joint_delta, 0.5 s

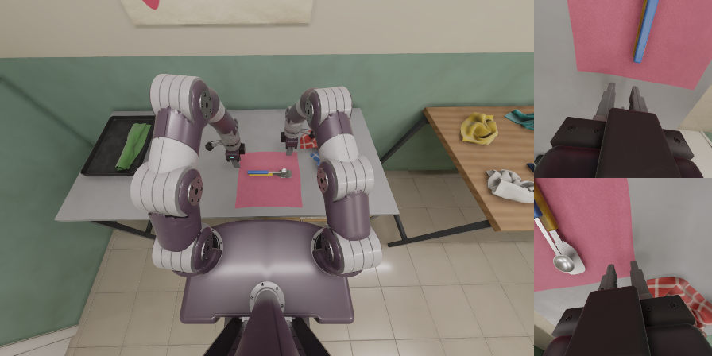R joints -10 55 5 82 0 37 -80, 536 -107 853, 1 0 -100, 100 0 1, 27. L joints -8 31 23 98 0 27 -83, 448 136 883, 1 0 -100, -100 1 -1, 28. Torso joints 705. Base. Head 0 62. Camera 8 0 1561, 47 0 -88, 0 -100 0

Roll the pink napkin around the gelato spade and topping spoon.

R501504501498501498499500 L496537490459500514504500 B500500500
